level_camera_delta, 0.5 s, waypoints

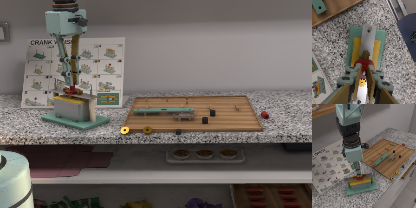R -313 332 1552, 0 100 0, -63 0 -78, 13. Base. Camera 492, -1 27 96, 100 3 0

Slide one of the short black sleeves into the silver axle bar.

R500501500500500500526 B500500500
